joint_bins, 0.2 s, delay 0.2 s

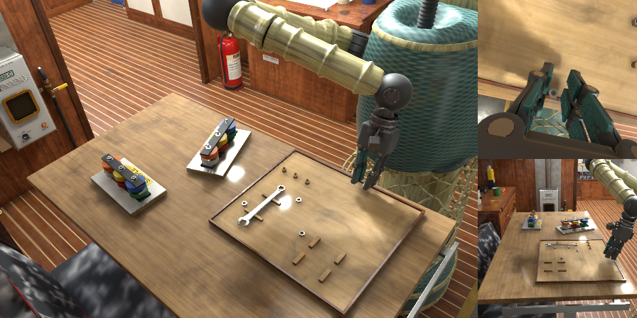R joints 121 14 83 132 -86 -78 -69, 442 136 902, 33 4 -94, 13 -99 0, 23. Torso joints 455. Camera 1128 587 1653, -43 -63 -64, -78 62 -9

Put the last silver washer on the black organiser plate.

129 127 126 130 123 129 131 52 128
